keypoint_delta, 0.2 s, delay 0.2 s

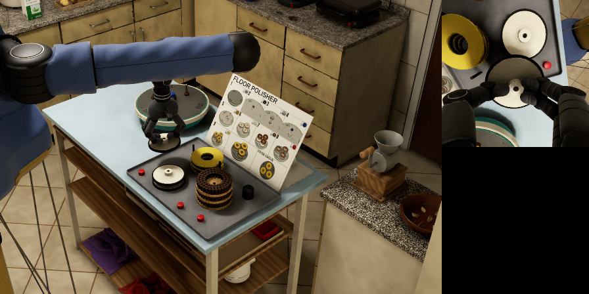R -199 1273 1828, -1 100 0, -94 -1 -34, 19, tips 0 -22 158, 15 19 160, -15 20 160. Base. Camera 1393, 0 58 81, 100 -1 0

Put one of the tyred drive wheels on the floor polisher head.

R481478593486499500517499504t500507497i500494497m500493496 B500500500
